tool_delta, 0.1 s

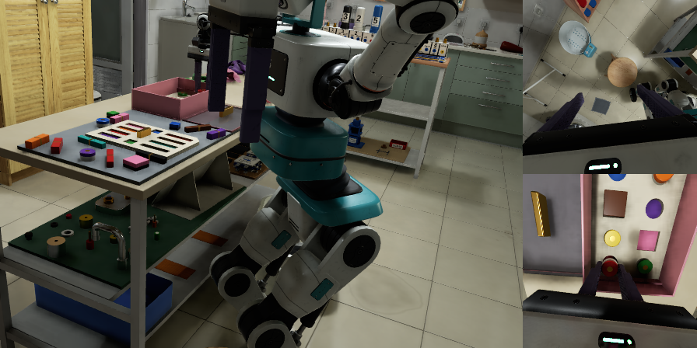R -184 441 1855, 0 100 0, -89 0 46, 38. L -22 184 638, 0 100 0, -38 0 92, 128. Base. Camera 508, 4 38 92, 99 -10 0

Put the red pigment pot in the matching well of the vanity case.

R500500508500500500496 L500500500 B500500500
